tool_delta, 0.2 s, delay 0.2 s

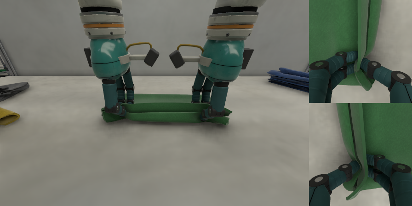R 111 126 219, 1 99 16, 5 -16 99, 1, tips 0 -9 143, 12 9 144, -12 9 144. L -73 124 227, 2 99 15, -6 15 -99, 0, tips 0 6 141, 12 -10 144, -12 -10 145. Base. Head 0 25. Camera 947, 0 42 91, 100 0 0

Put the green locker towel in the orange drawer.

R499505490500500500499t500524485i500481491m500482491 L500495489500500500500t500479488i500519491m500519491 B500500500 E500500
